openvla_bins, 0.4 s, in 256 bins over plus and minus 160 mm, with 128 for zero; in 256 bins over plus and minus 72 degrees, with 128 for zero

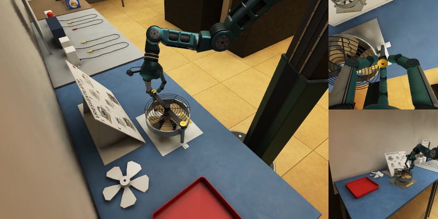R -49 -87 893, 4 69 73, 28 -71 65, 27, tips 0 -22 152, 19 11 152, -19 11 152. Base. Camera 717, -4 -69 -72

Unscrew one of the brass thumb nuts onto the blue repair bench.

127 128 127 131 183 187 43 128 128 128 124 126 128 132 126 128 128 128 128
